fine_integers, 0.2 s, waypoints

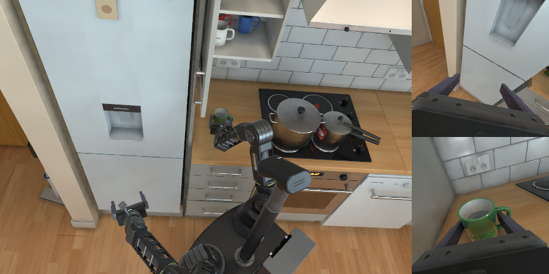R 569 -461 960, 64 -68 -37, -73 -69 0, 90. L 459 240 1074, 74 -34 -57, -37 -93 7, 110. Camera -149 543 2419, 37 -47 -80, -70 -71 9
56905,-46149,96042,21000,-8989,14224,9021,45884,23993,107386,25551,-4482,13061,11000

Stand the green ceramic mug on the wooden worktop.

55785,-45015,96466,21001,-8990,14233,9021,45869,23997,107401,25545,-4485,13077,11000
